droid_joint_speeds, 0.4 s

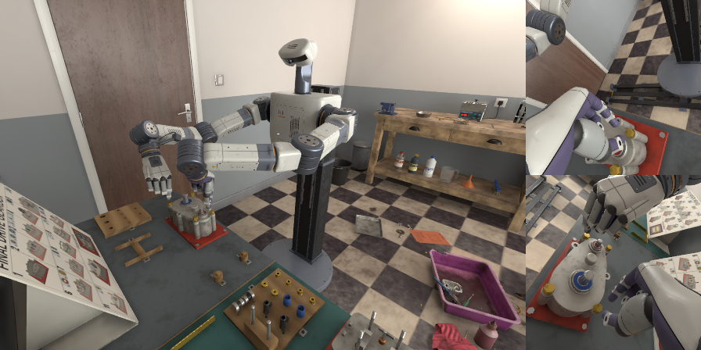R joints 72 11 -42 49 76 -86 -54, 686 -64 965, 0 0 -100, 16 99 0, 7, tips 15 31 124, 16 62 125, 7 44 74, -10 40 66, -21 39 59. L joints 84 14 -75 46 113 -101 -96, 609 79 966, 0 0 -100, 66 75 0, 5, tips 14 -32 124, 16 -61 125, 7 -44 67, -9 -40 61, -21 -40 55. Torso joints 669. Base. Camera 972 697 1379, -64 -65 -41, -72 70 1

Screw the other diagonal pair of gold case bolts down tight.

[0.04, -0.02, 0.00, -0.05, 0.03, -0.06, -0.08, 0.93, 0.000, 0.000, 0.000, 0.000, 0.000, 0.000, 0.000, 0.000, 0.000, 0.000, 0.000, 0.000, 0.000, 0.000, 0.000, 0.01, 0.03, 0.02, 0.04, 0.01, 0.04, 0.09, 0.94, 0.002, 0.003, 0.000, 0.000, 0.000, 0.000, -0.002, -0.002, 0.003, 0.000, -0.001, 0.010, -0.001, 0.000, 0.003, 0.000, 0.000, 0.000, 0.000]
